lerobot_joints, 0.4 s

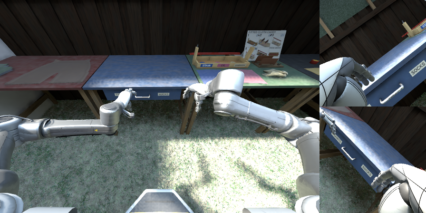R joints 45 57 -40 141 44 -87 59, 549 -165 913, 8 3 -100, 94 34 9, 89, tips 10 -2 134, 25 104 135, 7 103 135, -12 104 132. L joints 49 62 -78 125 -14 -66 98, 637 174 839, 54 -7 -84, -83 11 -55, 89, tips 10 2 134, 25 -103 136, 7 -103 135, -12 -104 131. Torso joints 601. Base. Head 0 45. Camera 136 0 1302, 70 0 -71, 0 -100 0
{"right_j1.pos": 44.8, "right_j2.pos": 57.4, "right_j3.pos": -40.2, "right_j4.pos": 141.5, "right_j5.pos": 44.5, "right_j6.pos": -86.8, "right_j7.pos": 58.9, "right_grip.pos": 86, "right_thumb_x.pos": 10.0, "right_thumb_y.pos": -1.8, "right_thumb_z.pos": 133.6, "right_index_x.pos": 24.8, "right_index_y.pos": 103.5, "right_index_z.pos": 135.2, "right_middle_x.pos": 6.6, "right_middle_y.pos": 103.2, "right_middle_z.pos": 135.4, "right_ring_x.pos": -11.7, "right_ring_y.pos": 104.3, "right_ring_z.pos": 131.7, "left_j1.pos": 49.3, "left_j2.pos": 61.7, "left_j3.pos": -77.6, "left_j4.pos": 125.3, "left_j5.pos": -13.7, "left_j6.pos": -65.7, "left_j7.pos": 97.7, "left_grip.pos": 85, "left_thumb_x.pos": 10.0, "left_thumb_y.pos": 1.5, "left_thumb_z.pos": 134.1, "left_index_x.pos": 25.0, "left_index_y.pos": -103.2, "left_index_z.pos": 135.5, "left_middle_x.pos": 6.7, "left_middle_y.pos": -103.3, "left_middle_z.pos": 135.2, "left_ring_x.pos": -11.5, "left_ring_y.pos": -103.9, "left_ring_z.pos": 131.0, "t1.pos": 600.9, "forward.pos": 0.0, "left.pos": 0.0, "turn_left.pos": 0.0, "pan.pos": 0.1, "tilt.pos": 45.0}

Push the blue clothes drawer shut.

{"right_j1.pos": 44.9, "right_j2.pos": 57.4, "right_j3.pos": -40.3, "right_j4.pos": 141.5, "right_j5.pos": 44.5, "right_j6.pos": -86.8, "right_j7.pos": 58.9, "right_grip.pos": 86, "right_thumb_x.pos": 9.9, "right_thumb_y.pos": -1.6, "right_thumb_z.pos": 133.7, "right_index_x.pos": 24.8, "right_index_y.pos": 103.7, "right_index_z.pos": 135.2, "right_middle_x.pos": 6.6, "right_middle_y.pos": 103.5, "right_middle_z.pos": 135.4, "right_ring_x.pos": -11.7, "right_ring_y.pos": 104.5, "right_ring_z.pos": 131.7, "left_j1.pos": 49.6, "left_j2.pos": 62.9, "left_j3.pos": -77.5, "left_j4.pos": 127.4, "left_j5.pos": -11.8, "left_j6.pos": -66.3, "left_j7.pos": 96.7, "left_grip.pos": 85, "left_thumb_x.pos": 10.1, "left_thumb_y.pos": 1.0, "left_thumb_z.pos": 134.1, "left_index_x.pos": 25.0, "left_index_y.pos": -103.4, "left_index_z.pos": 135.5, "left_middle_x.pos": 6.6, "left_middle_y.pos": -103.1, "left_middle_z.pos": 135.2, "left_ring_x.pos": -11.5, "left_ring_y.pos": -103.6, "left_ring_z.pos": 130.9, "t1.pos": 600.9, "forward.pos": -0.1, "left.pos": 0.0, "turn_left.pos": 0.0, "pan.pos": -0.1, "tilt.pos": 44.9}
